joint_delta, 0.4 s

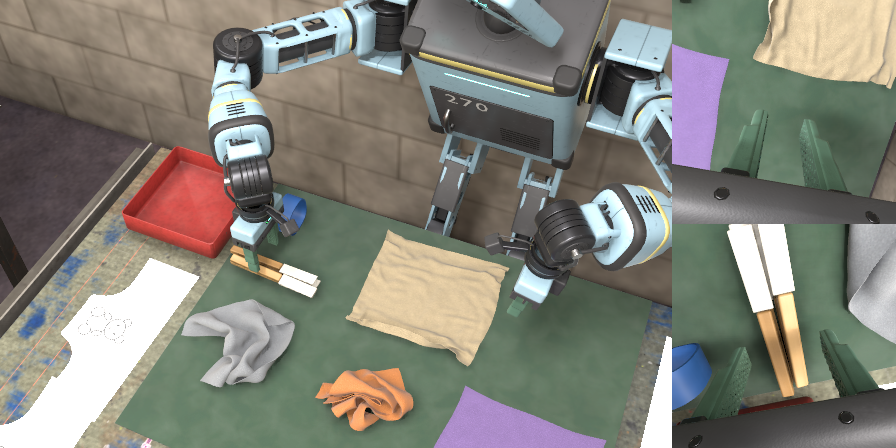R joints 124 43 -99 83 96 -87 -50, 582 -284 924, -1 1 -100, 100 -1 -1, 63. L joints 121 39 -76 85 100 -98 -42, 563 205 1025, -2 -20 -98, -100 0 2, 30. Torso joints 393. Base. Camera 1405 322 2158, -58 -31 -75, -44 90 -3

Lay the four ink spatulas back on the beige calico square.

R473517496505482524489491 B500500500
